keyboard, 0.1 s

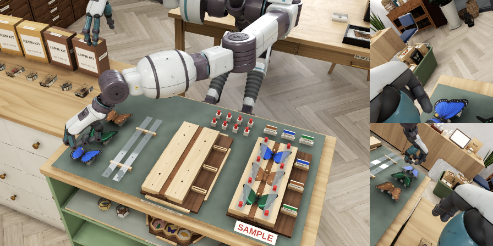R -329 756 1367, 0 100 0, -38 0 -93, 119, tips 21 -14 152, 30 130 154, 6 130 155. L -333 914 898, -2 100 0, 88 1 47, 6, tips 24 -38 133, 27 -75 135, 9 -54 93. Base. Camera 988, 0 67 74, 100 0 0

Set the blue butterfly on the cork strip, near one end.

L> a3 f6 q1 x5
